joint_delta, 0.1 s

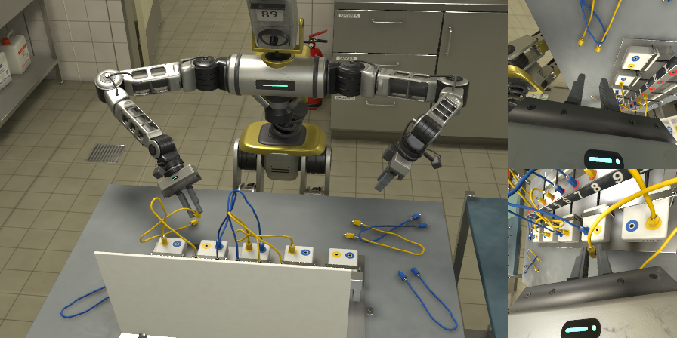R joints 91 74 -110 123 -111 26 50, 448 -191 116, 52 53 -67, 28 -85 -45, 15. L joints 93 79 -86 102 -60 90 104, 379 319 204, -9 -47 -88, 98 -18 0, 28. Torso joints 414. Base. Camera 1820 221 1240, -81 -14 -57, -15 99 -4

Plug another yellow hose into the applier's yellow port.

R417461543481239460582485 B500500500
